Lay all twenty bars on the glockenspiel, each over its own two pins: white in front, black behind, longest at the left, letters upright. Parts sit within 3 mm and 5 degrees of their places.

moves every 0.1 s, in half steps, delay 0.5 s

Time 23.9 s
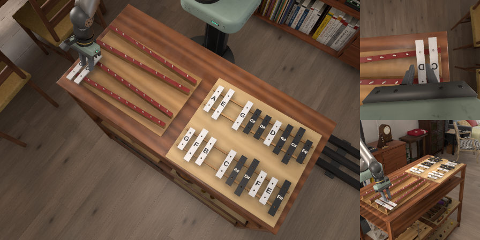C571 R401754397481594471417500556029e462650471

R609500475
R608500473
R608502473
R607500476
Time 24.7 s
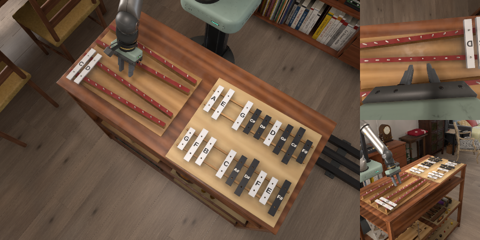C571 R444749386480594471417500556035e487636465

R608500473
R609500475
R607500476e536502483
R607500476
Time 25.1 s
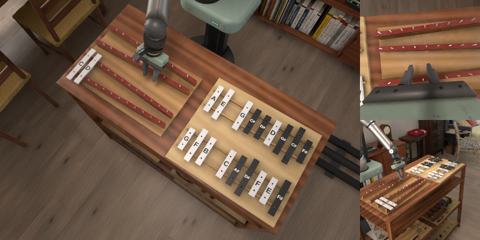C571 R468749381480594471417500556035e500633460

R606502474
R610502474
R608502473
R606504474
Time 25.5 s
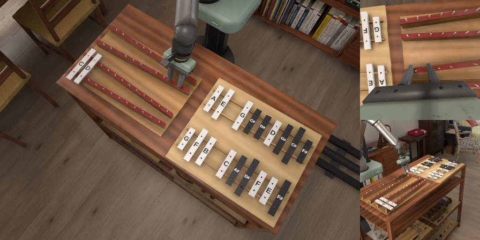C571 R492749375481594471417500556035e511632456

R593510474
R573520475
R546524480
R522522486
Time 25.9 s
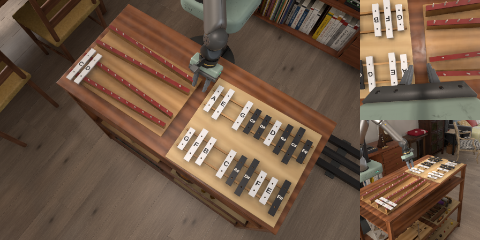C571 R516749369480594471417500556035e520633452

R505514493
R501508497
R500504500
hold
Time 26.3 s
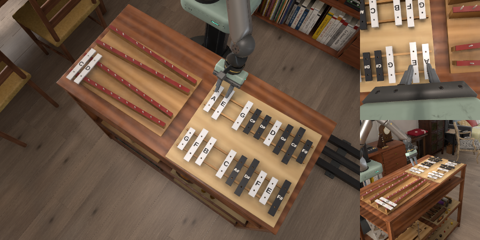C571 R536752363480594471417500556035e528637445

hold
hold
R498508496
R497518495502498499500
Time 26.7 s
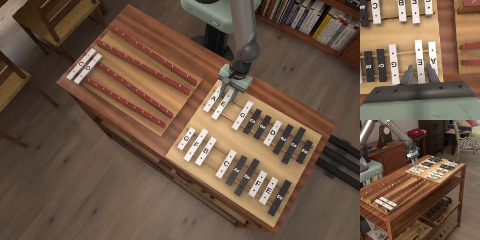C571 R539755361481594471417500556035e530639442

R494530492
R492538489
R494536489
R495528491
R495518496
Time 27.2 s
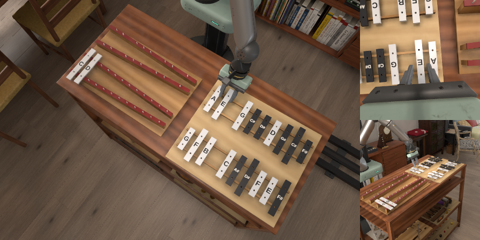C571 R539756361481594471417500556035e530640441

R496510497
hold
hold
R500500500500500500478
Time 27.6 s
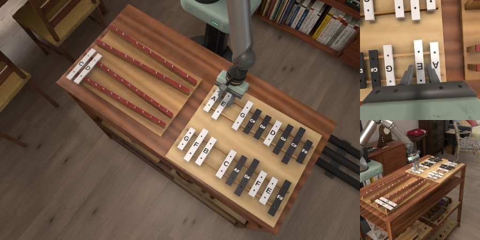C571 R537764359481594472417500555035e530643436

hold
hold
hold
hold
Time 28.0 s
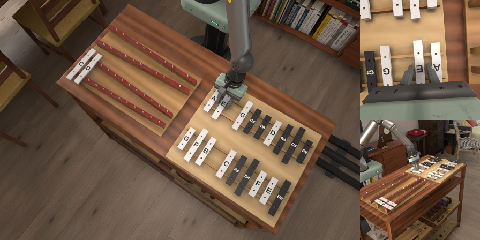C571 R537766358481594472417500555035e531645434

hold
R500490500
R500478500
R496458500
R486442503
R463436511
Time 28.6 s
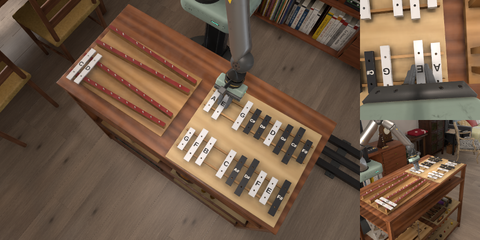C571 R537766358481594472417500555022e531645434

R434440516
R414462520
R402484524
R397496527
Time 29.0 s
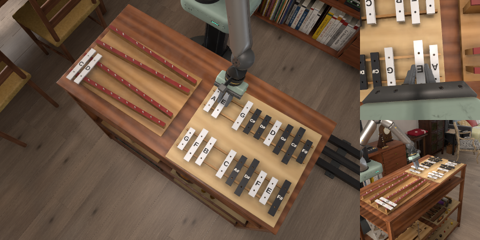C571 R536760358481594472417500555022e530643437

R397498527
R398500526
R397502527
R397500527501502502500e450500521
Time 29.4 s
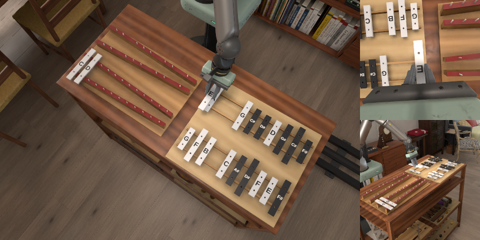C571 R521749362481594472417500555022e522636446

R397498527e449502520
R396500525e453502518
R398500526
R397500527
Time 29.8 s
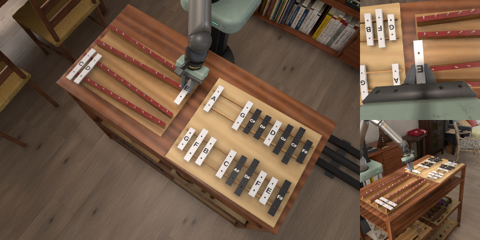C571 R498749368481594472417500555022e513634452

R397498527
R398500526
R397500527
R396500525
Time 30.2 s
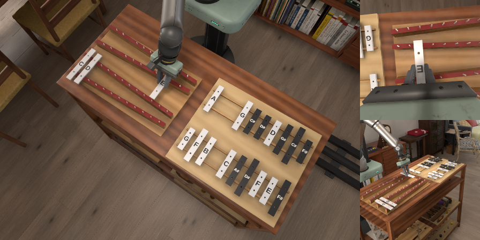C571 R475749374481594472417499556022e502634456

R396500525
R397500527500502500500
R397498527
R398502526
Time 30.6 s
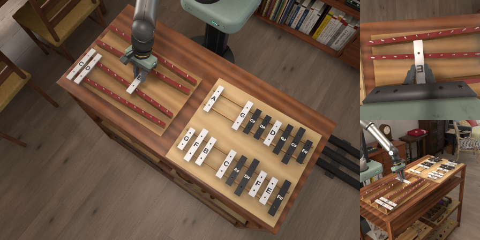C571 R452749380481594472417499556022e491636460

R405506525
R423510520
R445514515498500501500
R468516508
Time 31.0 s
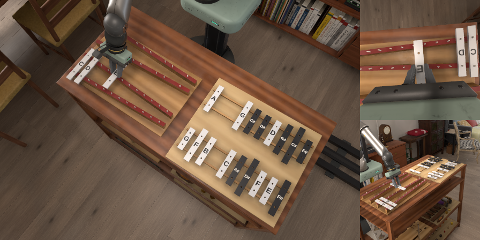C571 R429749386481594473417500557022e479640464

R484514504
R494510501
R498508501
R500506500
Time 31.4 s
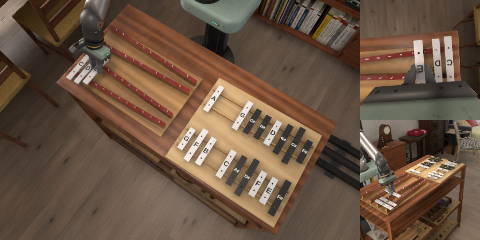C571 R410751391481594473417500556022e468646468

hold
hold
hold
R502502499
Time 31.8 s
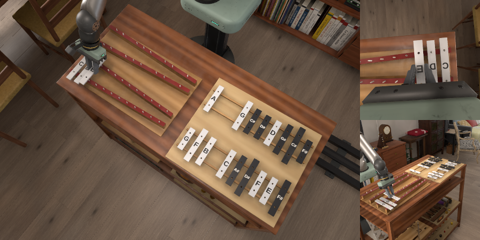C571 R407753392481594472417500556022e465649468

R503506501
R503508501
R500508500
R500508500502500499500
R500508500
R500510500
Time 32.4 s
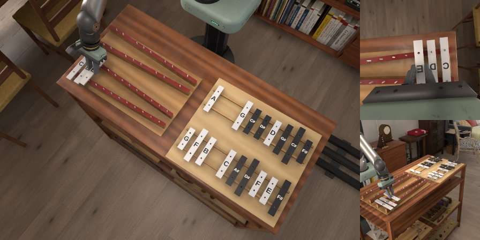C571 R407754392481594472417500557022e465649468

R500512500
R502512499
R502510499
R500506500
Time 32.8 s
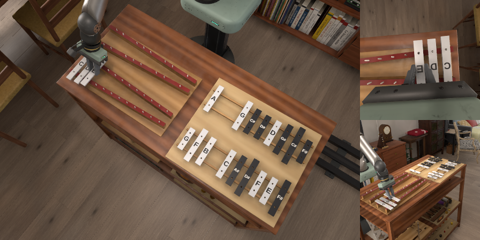C571 R407756392481594473417500556022e464650467

R500504500
hold
hold
hold
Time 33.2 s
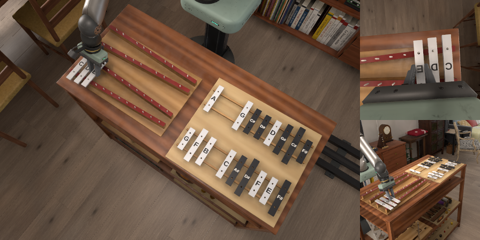C571 R407759392481594473417500556022e464651466

R500500500500500500510
R500500500500500500507
hold
hold
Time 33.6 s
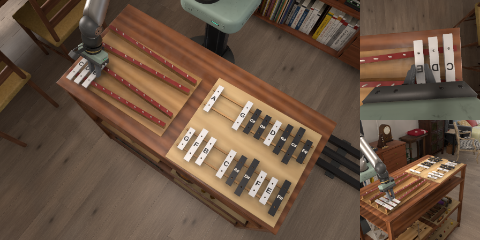C571 R407760392481594473417500557022e463651466

R500496500
R500488500
R504474498
R513460491e511484512
R534458478500500500506e521480505
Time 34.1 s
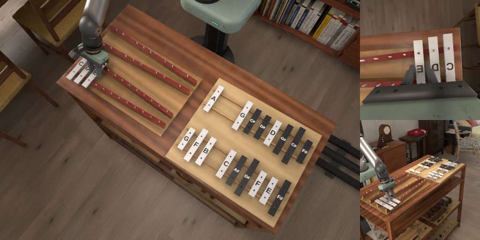C571 R407760392481594473417500557029e463651466

R555468462e536478486
R577482448e542480469
R588492443
R589498442
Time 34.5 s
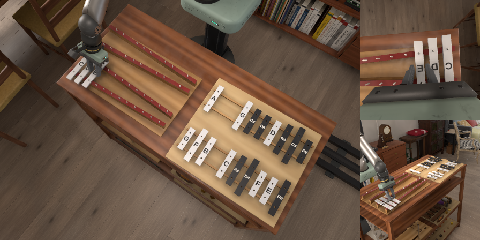C571 R408757392481594473418500557029e464650466

R588500440
R588500440500498500500
R588500440
R588500440
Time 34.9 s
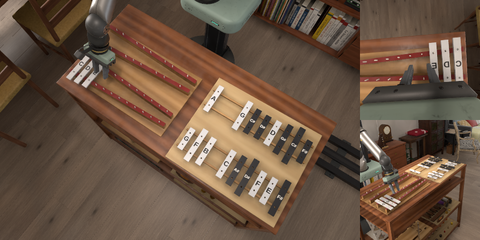C571 R419750384481594473418500557035e471646464

R590500439
R591500441
R589500442
R589500442
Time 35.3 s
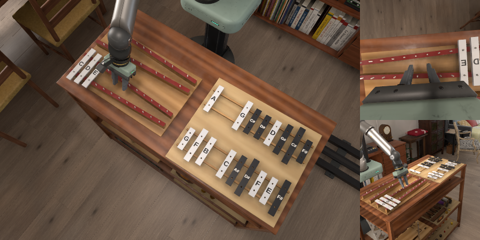C571 R439749371481594473417500556035e481643455

R588500440
R588500440
R588500440e534520462
R591500441
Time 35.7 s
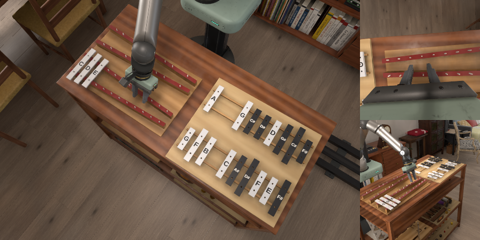C571 R459749357481594472417500556035e491644446

R589500442
R588502440498498501500
R586506439
R575512445
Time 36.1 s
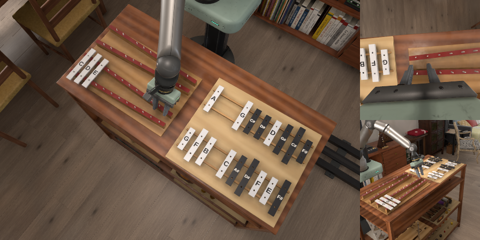C571 R478749344481594473417500556035e500647437

R556520455
R531524468
R513520482
R504514491
